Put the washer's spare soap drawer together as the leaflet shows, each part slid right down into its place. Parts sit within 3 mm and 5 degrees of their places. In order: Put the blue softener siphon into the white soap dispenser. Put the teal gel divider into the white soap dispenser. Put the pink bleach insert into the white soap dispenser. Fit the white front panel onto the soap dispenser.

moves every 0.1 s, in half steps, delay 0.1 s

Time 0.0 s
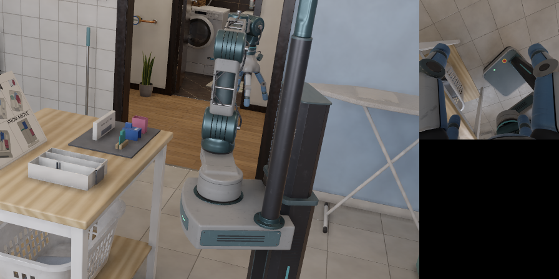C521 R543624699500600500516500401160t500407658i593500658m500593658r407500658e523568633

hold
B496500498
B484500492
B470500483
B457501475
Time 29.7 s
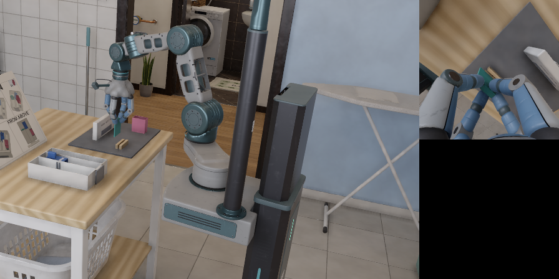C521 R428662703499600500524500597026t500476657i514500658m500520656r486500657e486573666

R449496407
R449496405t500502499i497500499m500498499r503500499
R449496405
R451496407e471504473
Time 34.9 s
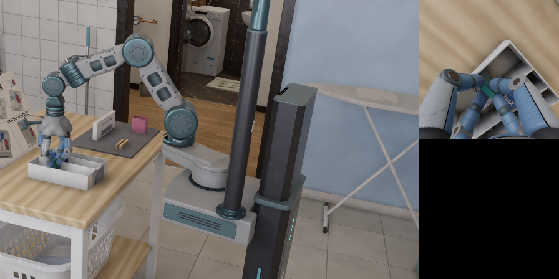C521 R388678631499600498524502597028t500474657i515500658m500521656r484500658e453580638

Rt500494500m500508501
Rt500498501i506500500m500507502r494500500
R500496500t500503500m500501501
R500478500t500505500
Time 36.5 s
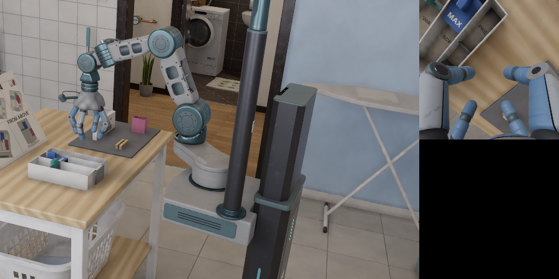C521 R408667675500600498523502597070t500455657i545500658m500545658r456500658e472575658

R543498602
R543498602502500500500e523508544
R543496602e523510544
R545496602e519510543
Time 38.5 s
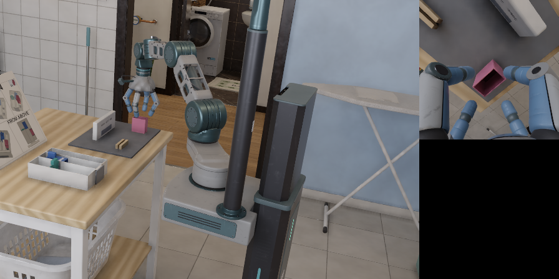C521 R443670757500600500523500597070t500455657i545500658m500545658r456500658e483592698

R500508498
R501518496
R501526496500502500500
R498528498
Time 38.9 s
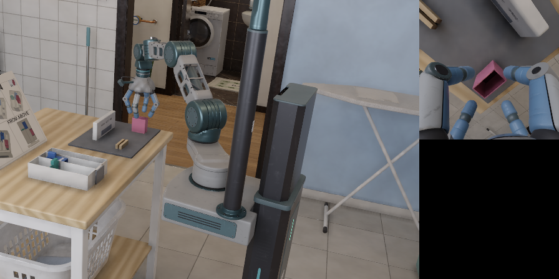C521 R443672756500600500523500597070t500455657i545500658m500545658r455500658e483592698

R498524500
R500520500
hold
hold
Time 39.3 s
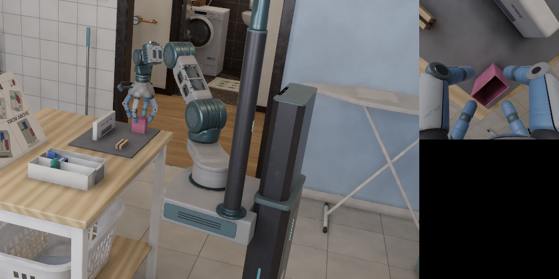C521 R443677756500600500524500597070t500455657i545500658m500545658r456500658e482593698

hold
Rt500505500i494500500m500495500r506500500
hold
Rt500505500i494500500m500495500r506500500
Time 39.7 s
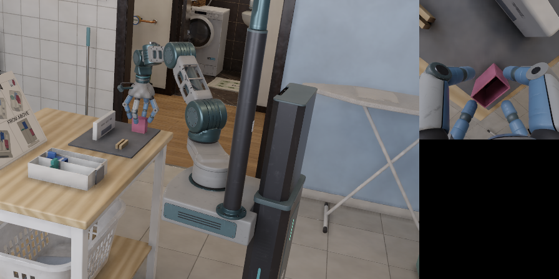C521 R443678756500600500524500597069t500456657i545500658m500544658r456500658e482593698

Rt500505500i494500500m500495500r506500500
Rt500505500i494500500m500495500r506500500
Rt500505500i498500499m500495500r501500499
Rt500505500i499500499m500495500
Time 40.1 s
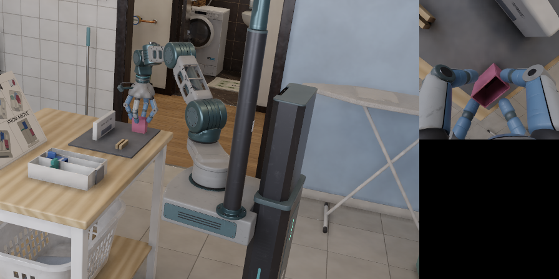C521 R443677756500600500524500597056t500463657i538500658m500538658r462500658e482593698

Rt500505500m500495500
Rt500505500m500495500r501500500
Rt500505500m500495500r501500500
Rt500505500m500495500r501500500
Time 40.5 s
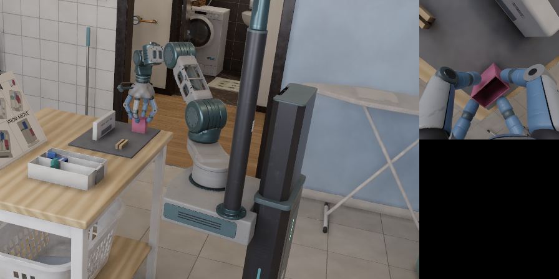C521 R443678756500600500524500597042t500470657i539500658m500531657r461500658e482593698

Rt500505500m500495500r501500500
Rt500505500m500495500
Rt500505500m500499500
Rt500502500
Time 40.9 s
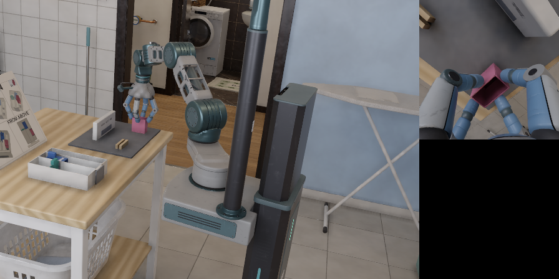C521 R443677756500600500524500597033t500475658i539500658m500527658r461500658e482593698

Rt500502499i495500499m500495498r506500499
Rm500493498
Rm500494498
Rm500495498r504500499
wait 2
R497488493
R494474480
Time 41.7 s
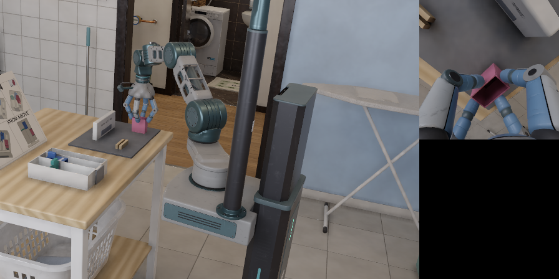C521 R443677756500600500524500597032t500476657i538500658m500527658r462500658e482593698

R484468451
R475470427e508460455
R469474409e508458446
R470478403e507460442
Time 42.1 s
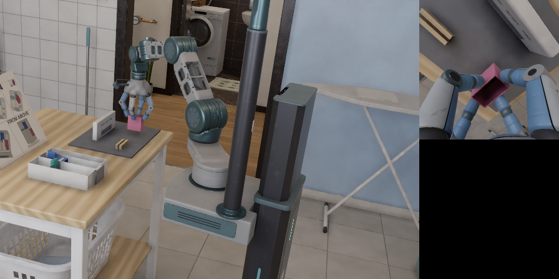C521 R440672747500600500524500597032t500476657i538500658m500527658r462500658e483587692

R467482399
R467484399
R469484399
R467486399
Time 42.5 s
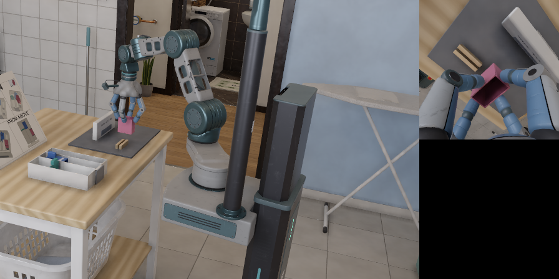C521 R433668726500600501524499597032t500476657i538500658m500527658r462500658e484579680

R467488399
R467488399
R467486399
R467486399
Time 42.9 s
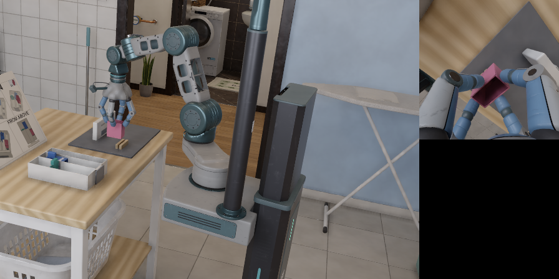C521 R425665702500600501524500597032t500476657i538500658m500527658r462500658e484574669

R467488399e498492465
R467488400
R469488401
R467490399
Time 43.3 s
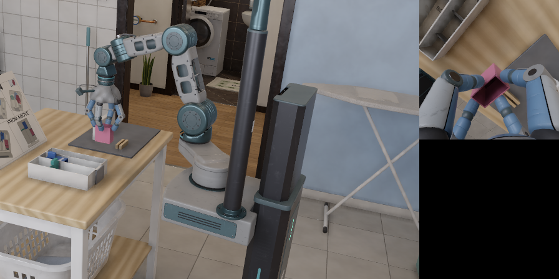C521 R418662680500600500524500597032t500476657i538500658m500527658r462500658e483572660

R469492401498500500500
R470492405
R471498410
R475504419
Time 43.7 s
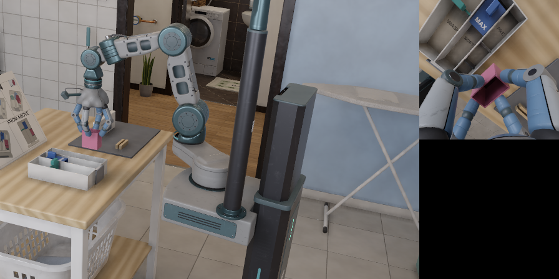C521 R411660659500600500524500597032t500476657i538500658m500527658r462500658e479571652

R483514447
R491522476
R497516493
hold
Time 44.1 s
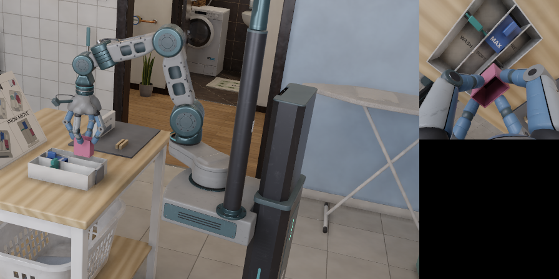C521 R408664650500600500524500597032t500476657i538500658m500527658r462500658e475571648

hold
hold
R500500500
R502504500
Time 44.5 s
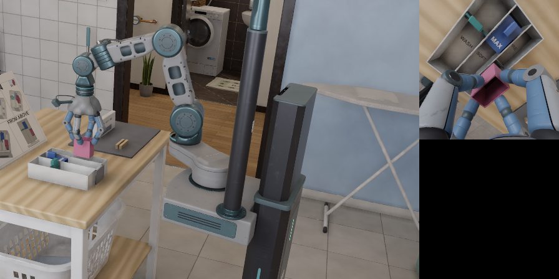C521 R408664650500600500524500597032t500476657i538500658m500527658r462500658e475571648

R502506502
R502508502
R500510502
R500512500
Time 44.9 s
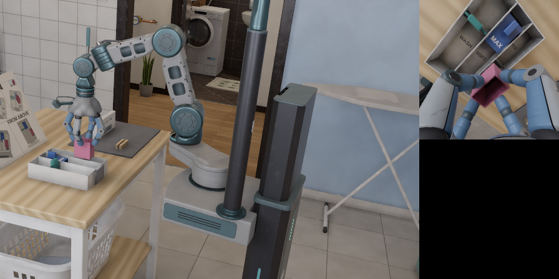C521 R408665650500600499524501597032t500476657i538500658m500527658r462500658e475571648

R500512500
R500512500
R500512500
R502512500
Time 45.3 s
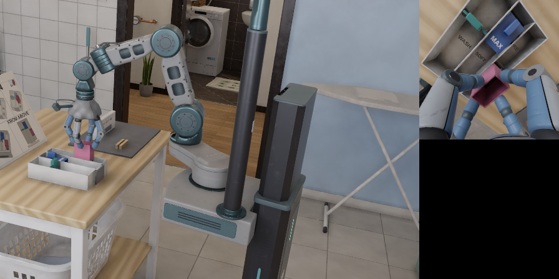C521 R408668650500600499524500597032t500476657i538500658m500527658r462500658e474572648

R502510500
R500510500
R498510500
R500512500
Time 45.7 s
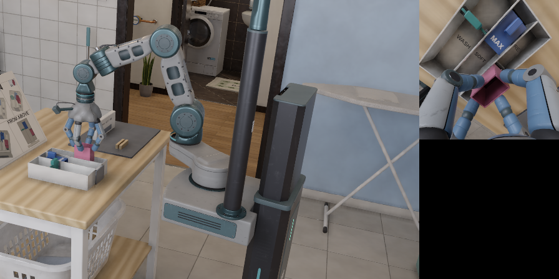C521 R408670650500600499524500597032t500476657i538500658m500527658r462500658e473572648

R500512500
R500512500
R500510500
R502510500
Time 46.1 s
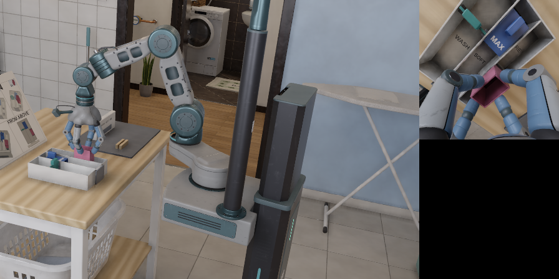C521 R408673650500600499524500597032t500476657i538500658m500527658r462500658e471572648

R500510500
R500512500
R500512500
R500512500i496501499m501496499r504501498
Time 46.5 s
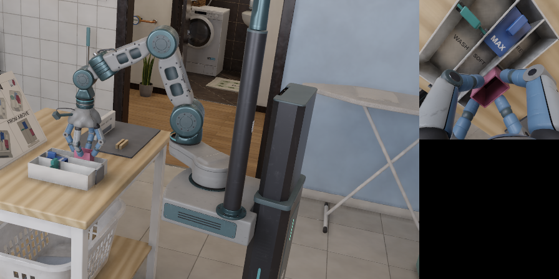C521 R408676650500600499524500597032t500476657i538500658m500527658r462500658e470573648

R500510500
R500510500
R500510500
R500510500
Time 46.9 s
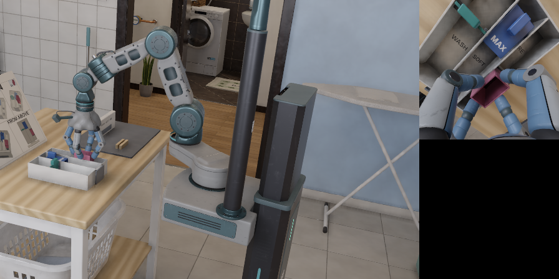C521 R408678650500600500524500597032t500476657i538500658m500527658r462500657e469573648

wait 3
Rt500501499i498501499m500498499r502501499
Rt500499500i501500500m500501500r499500500
Rt500498500i502500500m500502500r498500500
Rt500496500i504500500m500504500r496500500
Rt500484500i511500500m500514500r489500500
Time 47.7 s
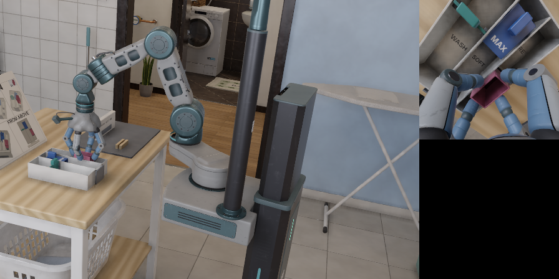C521 R408679650500600500524500597035t500475657i539500657m500528658r461500657e469574648

Rt500482500i512500500m500515500r488500500
Rt500486500i506500500r494500500
Ri498500500r501500500
Ri495500500r506500500
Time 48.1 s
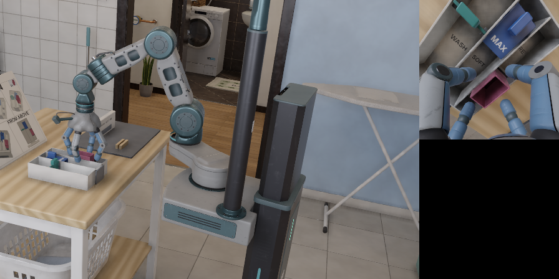C521 R408679650500600500524500597066t500457657i549500658m500542658r451500657e468574648

Ri495500500
R500490500
R500474500
R500460516500496500500
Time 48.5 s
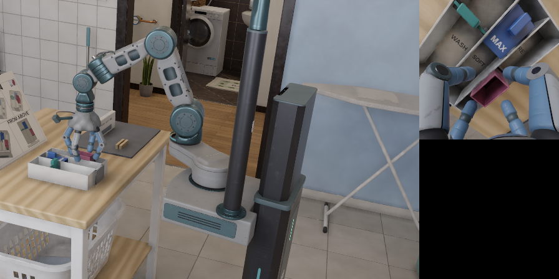C521 R408677650500600500524500597068t500456657i544500658m500544658r456500657e469574648

R500452545500490500500
R499458578500484500500t500505500i495500500m500494499r504500500e517502534
R499474598500478500500e507510543
R499486608500474500500i495500500m500494500r504500500
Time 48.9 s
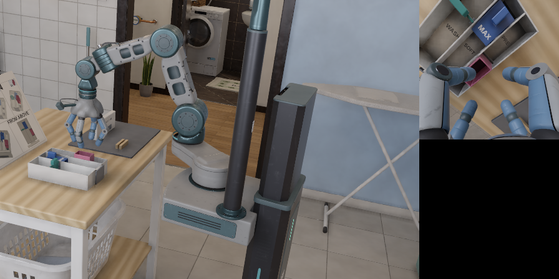C521 R408668662500600500516500599064t500459657i542500658m500542658r458500657e473573652

R498492610500472500500t500505500i495500500m500495500r504500500
R498492610500470500500i496500500r504500500
R500492611500468500500r504500500
R498490610502468500500t500502499i495500499m500495499r504500499
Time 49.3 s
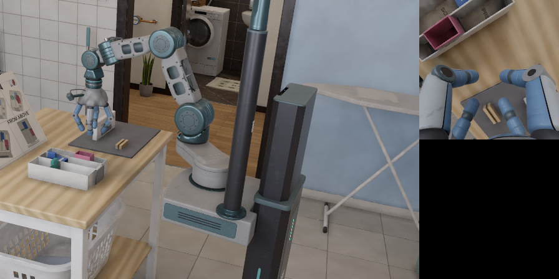C521 R408667682500600499497501600053t500464657i537500658m500536657r462500657e472576661

R498490610502468500500t500501500i499500500m500499500r502500500
R499492608502468500500
R499494608502470500500
R499494608502472500500
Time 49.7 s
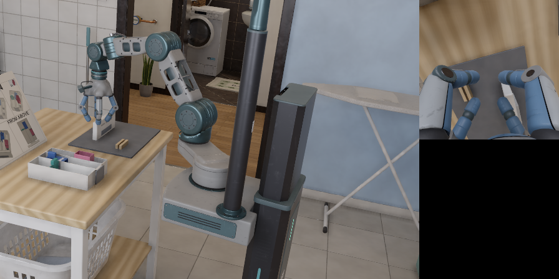C521 R408664708500600499470501595049t500465657i534500657m500534657r465500657e469581672

R499496606502472500500m500501500
R498500602502476500500
R497504596502480500500
R498510575502484500500
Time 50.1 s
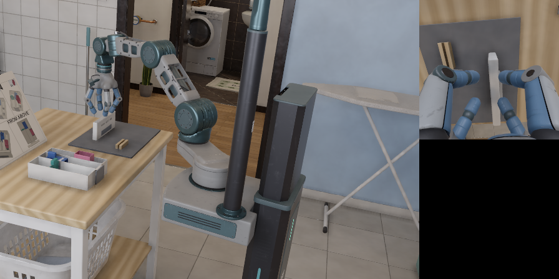C521 R408664731500600499453501588050t500465657i535500657m500535657r465500657e464591684

R499520543
R499520516
R497512503
hold
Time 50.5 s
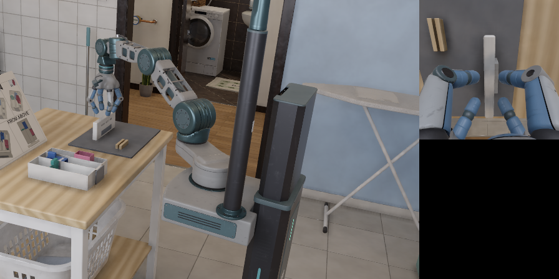C521 R408667739500600500448500585050t500466657i535500657m500535657r465500657e461599690

hold
hold
R500508498
R502518498
